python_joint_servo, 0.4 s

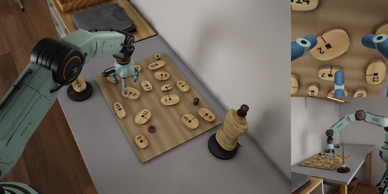R joints -18 60 59 -2 56 -30, 621 209 73, 1 0 -100, 65 76 1, 76, tips 0 -46 146, 40 23 147, -40 23 147. Torso joints 311. Base. Camera 162 -385 961, 43 43 -80, 73 -68 2
arm.servo_j([-0.321, 1.046, 1.029, -0.042, 0.971, -0.519])
arm.gripper.move(0.076)
arm.move_thumb(0.000, -0.046, 0.146)
arm.move_index(0.040, 0.023, 0.147)
arm.move_middle(-0.040, 0.023, 0.147)
torso.move(0.311)
base.move(0.000, 0.000, 0.000)

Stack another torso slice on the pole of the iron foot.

arm.servo_j([-0.319, 1.125, 0.983, -0.043, 0.937, -0.519])
